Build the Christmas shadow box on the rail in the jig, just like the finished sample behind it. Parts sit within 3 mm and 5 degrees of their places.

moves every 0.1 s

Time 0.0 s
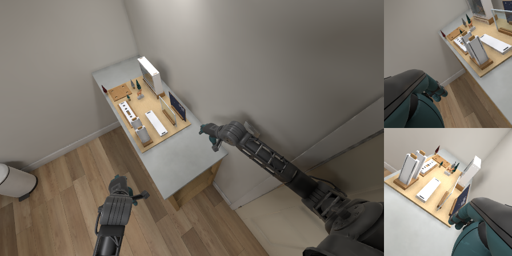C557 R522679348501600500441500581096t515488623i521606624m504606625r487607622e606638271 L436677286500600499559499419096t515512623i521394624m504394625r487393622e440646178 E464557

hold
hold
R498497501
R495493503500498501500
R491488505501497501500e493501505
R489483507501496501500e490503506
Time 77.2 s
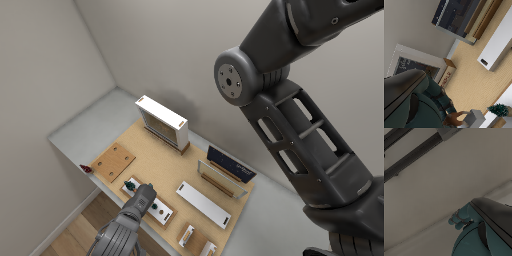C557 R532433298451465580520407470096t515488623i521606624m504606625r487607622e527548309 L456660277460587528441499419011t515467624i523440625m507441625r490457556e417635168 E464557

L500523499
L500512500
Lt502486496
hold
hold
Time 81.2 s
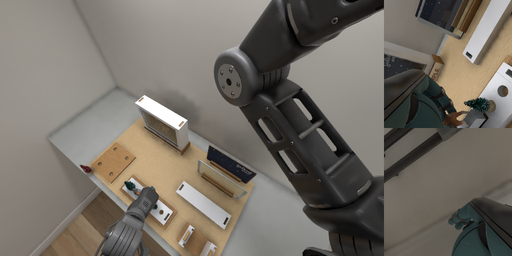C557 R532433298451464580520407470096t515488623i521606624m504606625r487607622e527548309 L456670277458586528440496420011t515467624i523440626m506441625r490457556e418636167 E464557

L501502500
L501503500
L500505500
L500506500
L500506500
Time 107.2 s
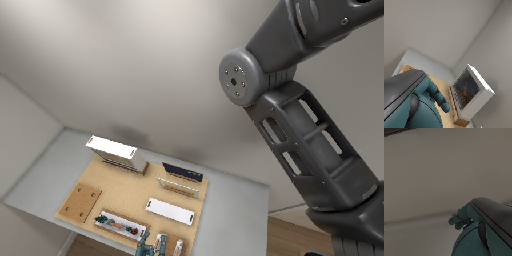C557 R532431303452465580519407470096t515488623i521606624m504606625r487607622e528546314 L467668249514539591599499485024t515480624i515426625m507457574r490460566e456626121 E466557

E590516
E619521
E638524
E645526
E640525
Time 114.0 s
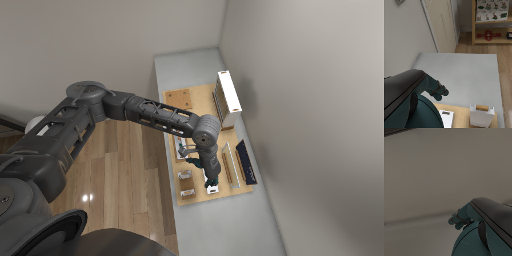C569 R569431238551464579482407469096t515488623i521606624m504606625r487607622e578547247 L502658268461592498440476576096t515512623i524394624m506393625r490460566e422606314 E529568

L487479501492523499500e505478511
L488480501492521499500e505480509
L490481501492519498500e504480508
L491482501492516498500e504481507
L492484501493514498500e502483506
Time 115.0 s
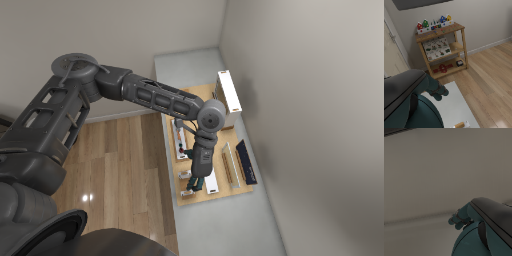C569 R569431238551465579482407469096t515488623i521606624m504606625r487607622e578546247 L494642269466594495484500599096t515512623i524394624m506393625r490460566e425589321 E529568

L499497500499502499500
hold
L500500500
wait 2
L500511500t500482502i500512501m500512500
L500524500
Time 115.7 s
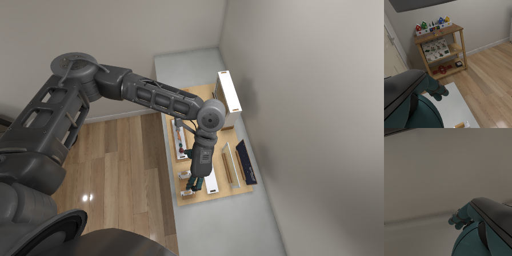C569 R569431238551464579482407469096t515488623i521606624m504606625r487607622e578546247 L494642269467594495486501599096t515512623i524394624m506394625r490460566e425589321 E529568

L500536500499500501500t500484501i500513500m500511500
L500543500t500489500i500511500m500512500
L500547500t500488500i500512500m500512500e506518494
L500546500t500487500i500512500m500512500e506516494
L500541500t500495500i500511500m500512500e505515494
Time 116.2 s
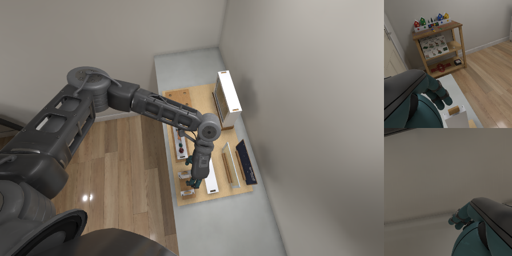C569 R569431238551464579482407469096t515488623i521606624m504606625r487607622e578546247 L494665269465594494486502599053t515485625i524418625m506416625r490460566e427598318 E529568

L499536499t500498500i500505500m500505500
L500527500t500498500i500504500m500505500
L500519501t500496499m500502499
L500510501t501483497i499509499m500509498r500500498
L500503500t500495499i500503499m500504499r500500499
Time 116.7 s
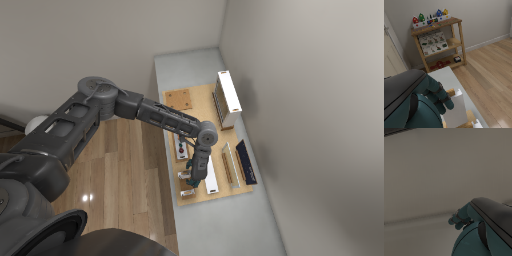C569 R569431238551464579482407469096t515488623i521606624m504606625r487607622e578547247 L493679269466594494486501599041t515480624i524425625m506424625r490460566e429604315 E529568

Lt499503501i500499500m500500501r500500501
Lm500497501
Lr500500501
L498501500501500497500t500502500
L495502500501499493500
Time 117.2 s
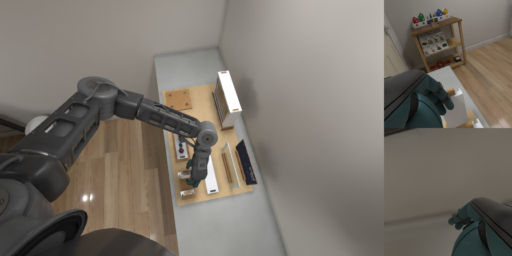C569 R569431238551464579482407469096t515488623i521606624m504606625r487607622e578547247 L493679269467594494486501599040t515481625i523426625m506426625r490460566e428604315 E529568

L492503501502499489500
L490504501503498486500
L490505501503498485500
L490506501502498486500t500499500
L492512501502499488500t501494499i500502500m500502500r500500499
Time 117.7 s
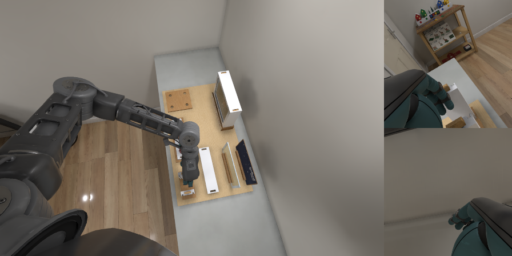C569 R569431238551465579482407469096t515488623i521606624m504606625r487607622e578547247 L489682270491600498483501599040t515481624i523426625m506426625r490460566e412603314 E529568

L494518500502499491500t500495500i500504500m500504500r499500500
L497519500t500495500i500505500m500505500r499500500e495504497
L499516500t500497500i500504500m500505500r500500501
L501509500500500499500t500499500i500501500m500501500r501500500
Lt500494499i500503500m500502500r501500499
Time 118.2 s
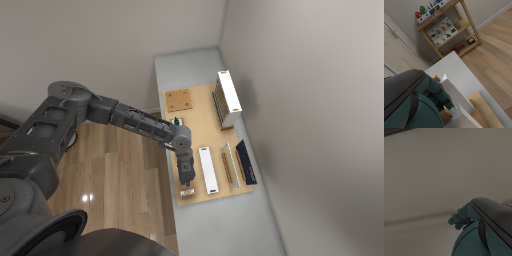C569 R569431238551464579482407469096t515488623i521606624m504606625r487607622e578546247 L488690270499600499482500598028t515475624i523431625m506431625r490460566e409605312 E529568

L499500501t500499500i500501500m500501500r500500499
Lt500495499i500503499m500504499r500500498
Lt500498500i500505500m500505500r500500501
Li500504500r500500501
Lt500498501m500504501
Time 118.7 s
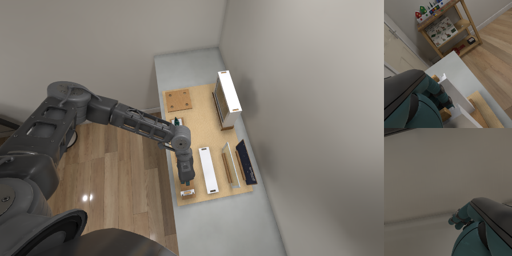C569 R569431238551464579482407469096t515488623i521606624m504606625r487607622e578546247 L488690270500600499482500598020t515470624i523435625m506435625r490460565e408605312 E529568

Li500504500m500504500
Lt500497500m500505500
Lt499500500i500504500m500501500
Lt500498500i501500500m500501500
Lt500493498i500502499m500502498r500500499
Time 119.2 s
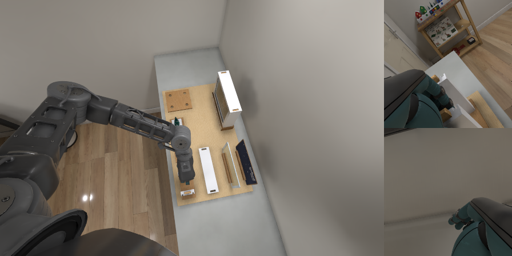C569 R569431238551464579482407469096t515488623i521606624m504606625r487607622e578546247 L488690270500600499482500598016t515470625i524439625m506439626r490460566e408605312 E529568

Lt501488497i499503499m500505498r500500497
Lt501486496i499506498m500507497
Lr500500497
Lr500500497
hold
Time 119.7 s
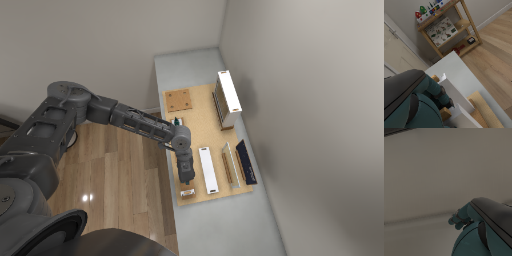C569 R569431238551464579482407469096t515488623i521606624m504606625r487607622e578546247 L488690270500600499482500598013t515468624i524439625m507439625r490460563e408605312 E529568

Lr500500497
L500498500
L500487500r500499497
L500473500
L498459502
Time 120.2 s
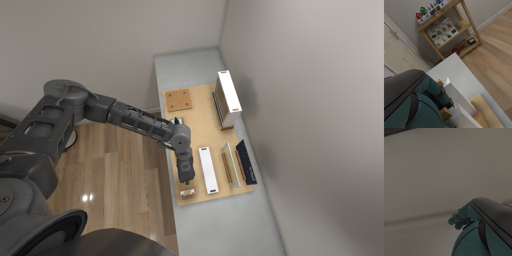C569 R569431238551464579482407469096t515488623i521606624m504606625r487607622e578546247 L488684270500600500482500598013t515468624i524439625m507439625r490459558e407603313 E529568

L496451506r500499498
L488453515e481473504
L481460523
L473471532
L469481537
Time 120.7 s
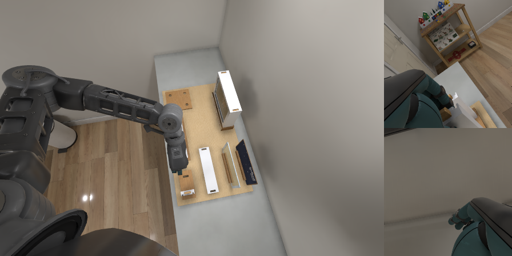C569 R569431238551464579482407469096t515488623i521606624m504606625r487607622e578546247 L480662280500600500482500598013t515468624i524439625m507439625r490458556e394590313 E529568

L467488541500500501500
L469490542
L473491544
L478491547
L486490551e501492502
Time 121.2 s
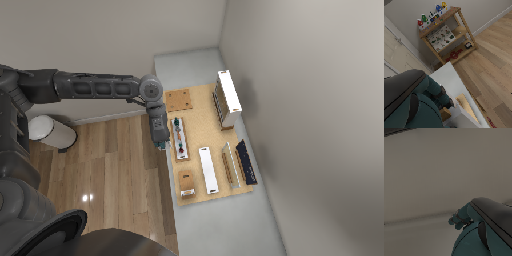C569 R569431238551465579482407469096t515488623i521606624m504606625r487607622e578546247 L466656300500600499482501598013t515468624i524439625m507439625r490458556e382583308 E529568

L494490552t502487496m499507497r500499500e511495508
L504490552e520498513
L511491551e525500515
L515493552
L516497550
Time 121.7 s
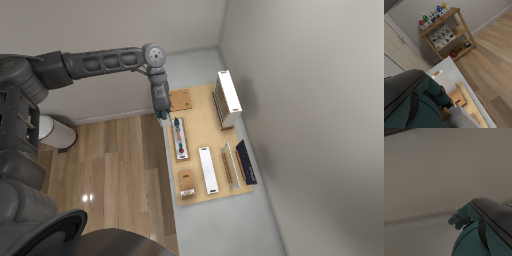C569 R569431238551464579482407469096t515488623i521606624m504606625r487607622e578546247 L467651331500600499482501598013t516468624i524439625m506440625r490457556e393582314 E529568

L516508547
L514522542
L510537529e536514508
L506547516e528517503
L502549506e521519500
